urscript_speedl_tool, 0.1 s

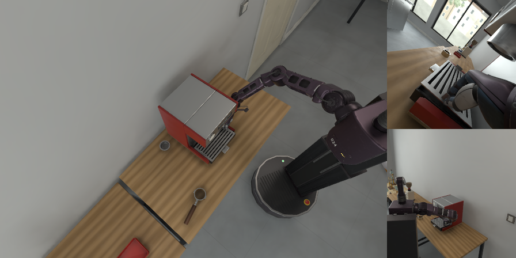R 139 1233 589, -7 97 -22, -61 -22 -76, 0, tips 12 32 105, 18 43 106, 3 43 106, -11 43 103, -23 39 92. Base. Camera 2134, -5 90 43, 100 6 0

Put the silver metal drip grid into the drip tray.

speedl(in_tool([-0.001, -0.014, 0.024, -0.11, -0.01, -0.02]), a=5)
rq_move(255)
set_thumb([0.000, 0.000, 0.000])
set_index([0.000, 0.000, 0.000])
set_middle([0.000, 0.000, 0.000])
set_ring([0.000, 0.000, 0.000])
set_little([0.000, 0.000, 0.000])
set_base([0.000, 0.000, 0.00])
